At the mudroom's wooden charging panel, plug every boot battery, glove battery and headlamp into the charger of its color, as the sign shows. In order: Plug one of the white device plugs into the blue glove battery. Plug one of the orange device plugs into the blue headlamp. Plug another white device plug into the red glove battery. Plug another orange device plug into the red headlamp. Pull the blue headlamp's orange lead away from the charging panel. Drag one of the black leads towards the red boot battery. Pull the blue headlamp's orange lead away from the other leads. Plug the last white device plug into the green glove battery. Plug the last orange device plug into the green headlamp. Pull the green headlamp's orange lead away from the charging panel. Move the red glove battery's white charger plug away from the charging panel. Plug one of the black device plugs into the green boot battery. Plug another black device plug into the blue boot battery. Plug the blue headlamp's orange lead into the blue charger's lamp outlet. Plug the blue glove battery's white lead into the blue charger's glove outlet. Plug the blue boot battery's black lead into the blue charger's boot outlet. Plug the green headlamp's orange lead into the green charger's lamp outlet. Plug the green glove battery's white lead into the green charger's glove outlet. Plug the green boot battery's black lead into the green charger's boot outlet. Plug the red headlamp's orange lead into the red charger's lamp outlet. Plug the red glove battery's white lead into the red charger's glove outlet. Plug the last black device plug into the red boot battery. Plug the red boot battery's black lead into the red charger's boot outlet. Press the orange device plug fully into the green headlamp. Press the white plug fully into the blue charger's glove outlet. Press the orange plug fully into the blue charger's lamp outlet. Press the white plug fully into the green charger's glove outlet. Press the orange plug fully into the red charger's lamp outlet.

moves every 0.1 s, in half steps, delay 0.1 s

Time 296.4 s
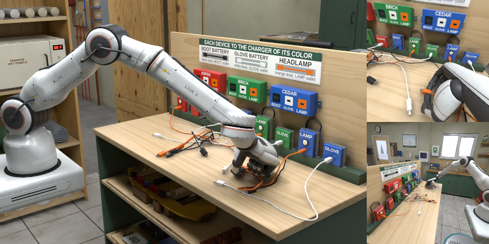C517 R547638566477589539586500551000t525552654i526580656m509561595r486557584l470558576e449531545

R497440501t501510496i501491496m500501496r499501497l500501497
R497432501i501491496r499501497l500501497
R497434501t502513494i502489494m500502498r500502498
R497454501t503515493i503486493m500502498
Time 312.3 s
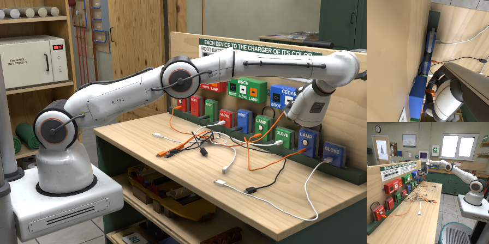C517 R591588586481509598488599489000t520555653i526582658m509565589r486562579l468560572e498552529

Rt500498500i500501500
Rt500498499i500501499
Rt501494500i499505499m500499503r500499502l500499502
Rt503492501i499507499m500498509l501496504
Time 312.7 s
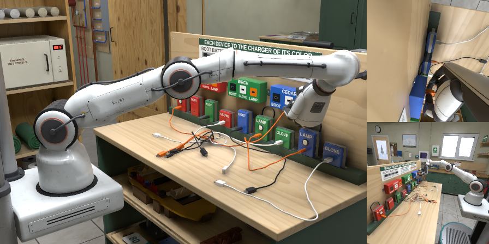C517 R591588586481509598488599489002t520551653i525585657m509564589r486561579l468559572e498552529

Rt503494501m500497510r500497508l501499506
Rt503497501i500501500m500499510r500498505l502497505
R496498499t502498501m499500507r500498509l501499507
R490500491503500495500t503498501m499500505r500499507l501499506
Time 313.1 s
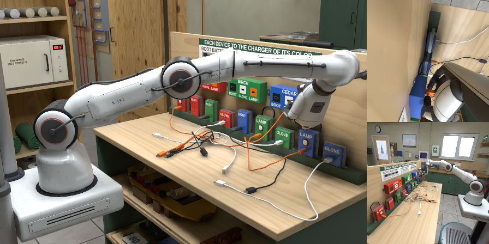C517 R591588586481509598488599489009t523545654i525590657m509562602r486558588l470555580e498552529

R479502481508502491500m500500503r500499506l500501504
R474504475509502490500l500500502
R472504477508502491500t500501500
R480504484504502493500t499501500
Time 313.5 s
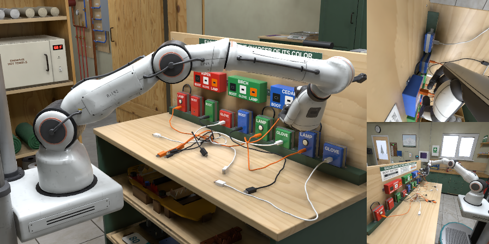C517 R587589582483503598495600496011t525544655i525590657m509562605r486557593l469555584e492539526

hold
hold
Ri500498500
Rt500504500i500495500
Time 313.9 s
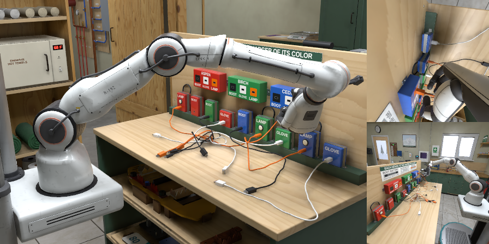C517 R586589581483503599496600497010t524544655i525589657m509562605r486557593l469555584e491536526

Ri500495500
Rt500504500i500494500
Rt500503500i501494500
Rt500503500i501494500
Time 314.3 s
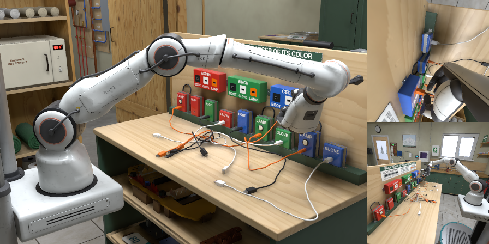C517 R586589581483503599496600496002t524549655i525582657m509562605r486557593l469555584e491536526

Rt500503500i501494500
Rt500504500i500494500
Rt500504500
Rt500500499i500498499
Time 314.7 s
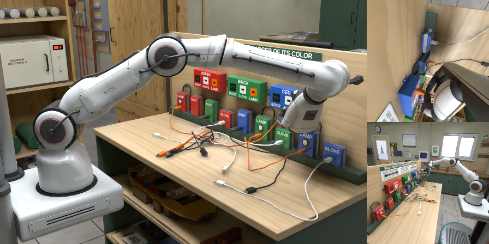C517 R586589581483503599496600496000t524553655i526576658m509562605r486557593l469555584e491536526

Rt501511494i502489493m500500498r500500498l501500499
Rt503522487i505478485m500500496r500500496l501501496
Rt503520490i504481488m500500495r500500496
R499498502t503520489i504480487m500500495r500500496l501501496
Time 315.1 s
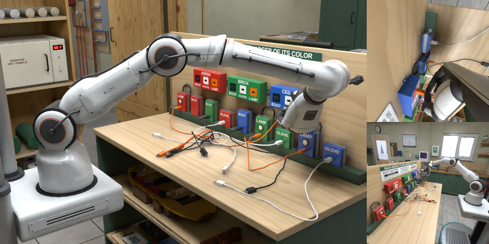C517 R586589581483503599496600496000t524554654i527574656m509562601r486557590l470556581e491536526

R501498503t503519490i504482488m500500495r500500496l501501497
R502498504t502517492i503484490m500500496r500500496l501501497
R506496506t503520489i504481487m500500496r500501496l500501497
R504496508t504523487i505478485m500500496r499501496l500501497
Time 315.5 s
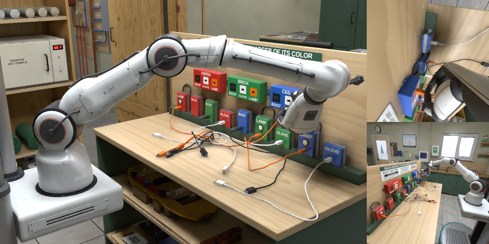C517 R586589581483503599496600496000t523555654i527574657m509562595r486557585l470557577e491537526

R506496509t504524486i505476483m500500496r499501496l500501497
R506498509t505524486m500501497r499501497l500501497
R507498512t505525486i506475483m500502498r500502498
Rt505525485i506475482r500502499
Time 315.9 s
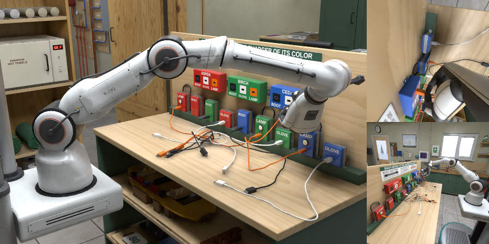C517 R587589581483503599496600496000t523555654i526574657m510563591r486559581l469559573e491538526

Rt505526485i506474482
Rt505527484i506474481l500500501
hold
Rt505527483i506473480
R502498508
R495498504t506528482i507472479r500501499
R493498503t505523486i505477483m500499502r500500501l501499501
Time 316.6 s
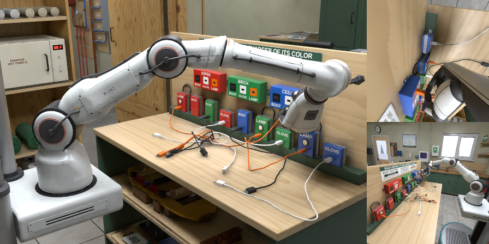C517 R586589581484503599496600496000t523555655i526574657m510564590r486560581l469559574e491537526

R493498503t503508494i502494493m499501505r500498506l501497504
Rt501493500i499510498m499499507r500495508l501497509
Rt501489502i498515500m499498512r500498509l500499506
Rt500487502i497515502m500498509r500500506l500500503
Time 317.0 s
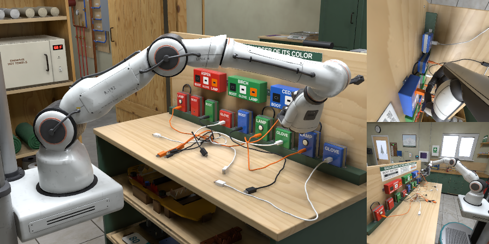C517 R586589581483503599496600496000t525553653i527579654m509563597r486556588l469556580e491537526

Rt500493500i499507501m500499505r500501505l501500503
Rt500499499i500501500m500500502
Ri500499500
Rm500501501l500500501
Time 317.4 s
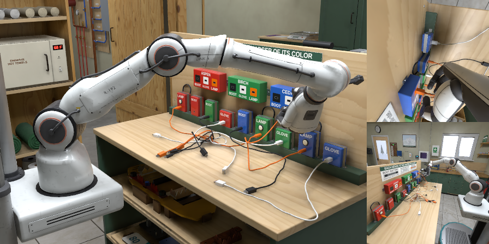C517 R586589581483503599496600496010t524544654i525590657m509561605r486557594l470556584e491537526

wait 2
R493498493
R490498486
R487498477
R484500467t500498500i500501500
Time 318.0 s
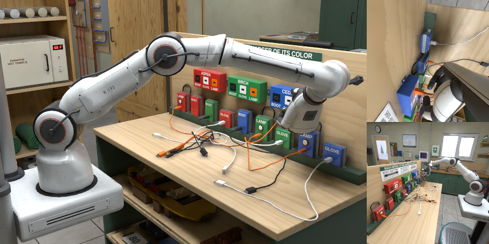C517 R585589579483503599496600496010t525544654i525590657m509562605r486557594l469556584e490535524

R471496454
R460488449
R459484458491498496500
R465484469480496491500
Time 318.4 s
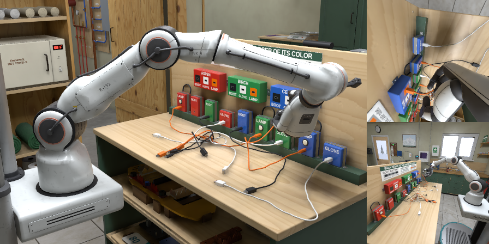C517 R579588569484503599496600496012t524542655i525591657m509562605r486557594l469556584e484528521

R475486483473496487500
R482488490470496484500
R486488493466494482500
R486488493467494480500
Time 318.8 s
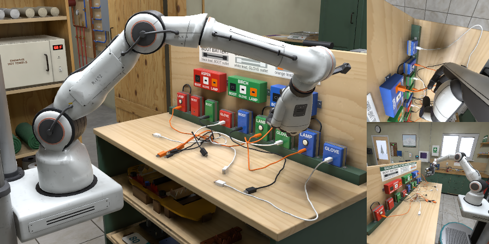C517 R574587565483524595507597476013t524542655i525591657m509562605r486557594l469556585e475518524

R484488494469496482500
R484488494469496482500
R483488493467494480500
R484490492467494480500
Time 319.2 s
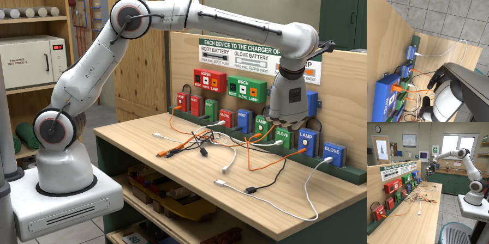C517 R572586563484548586521587456013t524542655i525591657m509562605r486557594l469556585e466510528

R484492492470494480500
R483494493470492480500
R482498490470490480500
R482498490470490480500
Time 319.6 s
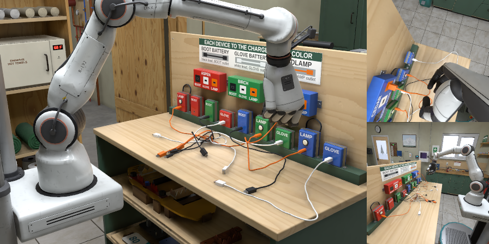C517 R569586560489568573536571439013t524542655i525591657m509562605r486557594l469556585e455504532

R482502490472490481500
R482504490473490479500
R483506489474488478500
R483506489474486478500
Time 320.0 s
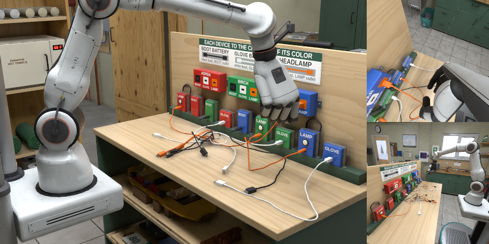C517 R566588557495583556551550430013t524542655i525591657m509562605r486557594l469556585e445499533

R483510489476486479500
R485512490476484479500
R485512490476482479500
R485512490478482478500
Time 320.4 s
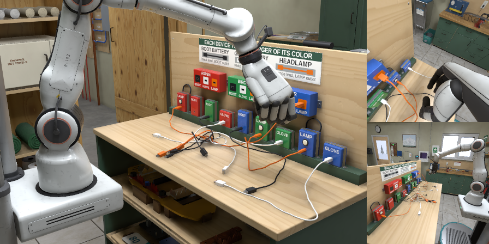C517 R563591554503592540566528431013t524542655i525591657m509562605r486557594l469556585e435497534

R485514487480482479500
R485516487481480478500
R485516487483478479500
R485518487485476480500
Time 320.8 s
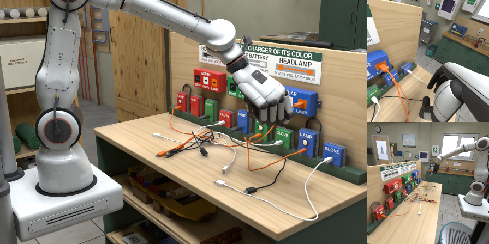C517 R561595551513595527579506439013t524542655i525591657m509562605r486557594l469556585e427495533

R486518486487474479500
R484520484489474481500
R483520482491472482500
R482522483492470483500
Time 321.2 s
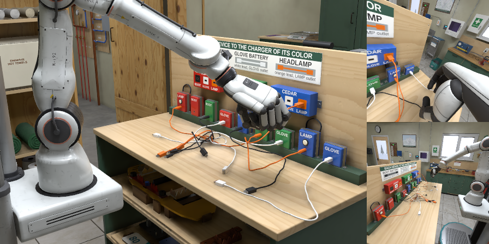C517 R558599548522595521590489457013t524542655i525591657m509562605r486557594l469556585e421494531

R482522483496470485500
R483522482499470487500
R485522480501468491500
R482526480503466495500
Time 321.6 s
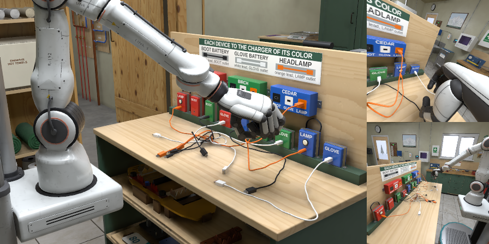C517 R555604544527593524595478480013t524542655i525591657m509562605r486557594l469556585e421494530

R482528480506464499500
R482526480508464503500
R485524483508464506500
R487524484507464507500
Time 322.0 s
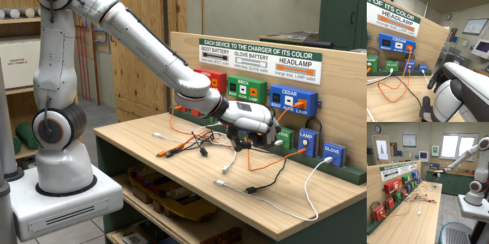C517 R551610541519592534597478505013t524542655i525591657m509562605r486557594l469556585e429495528

R490520483506466509500
R490518483506464509500
R490518486505464511500
R491518489504464512500
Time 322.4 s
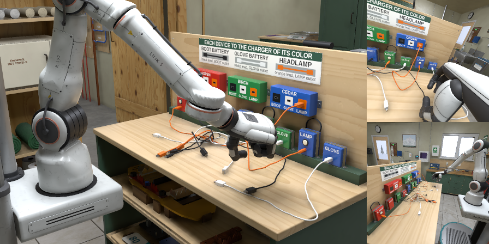C517 R547614538503591541594483531013t524542655i525591657m509562605r486557594l469556585e441499522

R492516490502466511500
R491514489499466512500
R491514492498464511500
R493514493498464511500
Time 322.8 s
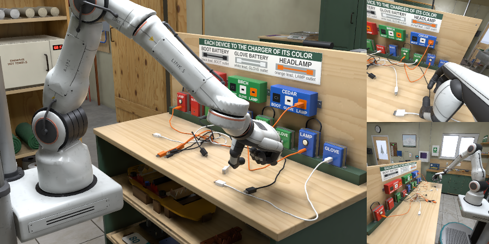C517 R544618535484590540584491554013t524542655i525591657m509562605r486557594l469556585e453504517

R492514494495464511500
R492512494493466510500
R495506497496478507500
R497502498498492503500
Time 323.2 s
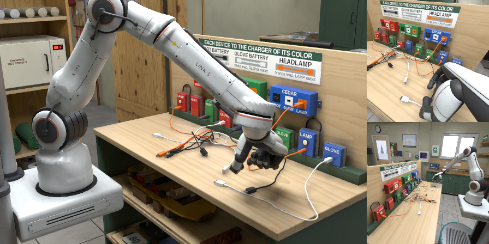C517 R542621533468590530567499574013t524542655i525591657m509562605r486557594l469556585e462509515

hold
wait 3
R499498502
hold
R499498502
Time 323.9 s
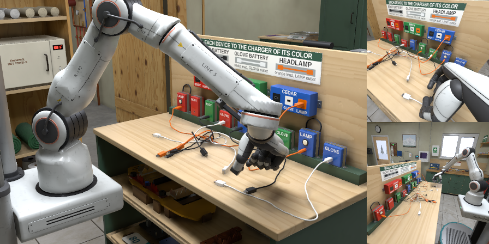C517 R542621533467590529566500575013t524542655i525591657m509562605r486557594l469556585e462509515

R499498502
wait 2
R486506510500496500500
R474516521501494498500
R462524532503492499500
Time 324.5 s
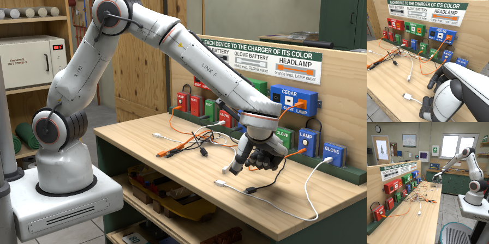C517 R539623535466590529565500576013t524542655i525591657m509562605r486557594l469556585e462509515

R454528536503490499500
R453534538501488498500
R455540535501488498500
R470542523500492500500
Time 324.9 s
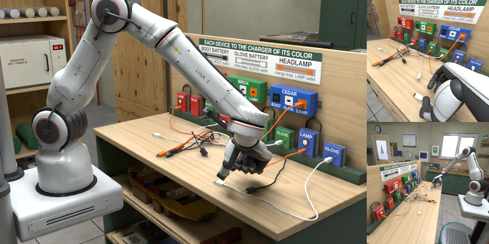C517 R530631543465590527558498581013t524542655i525591657m509562605r486557594l469556585e461508518

R485540512500494500500
R495534504
R499528502
R498522499
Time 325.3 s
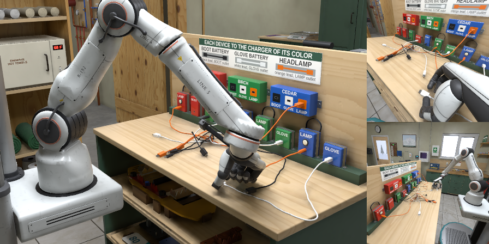C517 R528639545464589526556498583013t524542655i525591657m509562605r486557594l469556585e465511517

R498516499
hold
Rt499505501i500495500
hold
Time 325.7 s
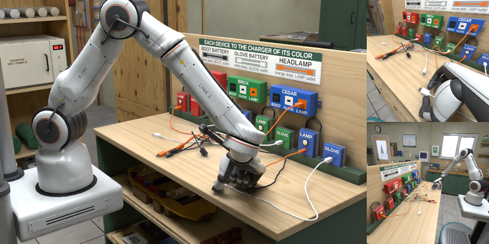C517 R528640544464590526556498583011t526543654i525589656m509562605r486557594l469556585e466512517

hold
Ri500496500
R498506503i500496500
Rt498502500i500495500
Rt498499500i500499500r500500499
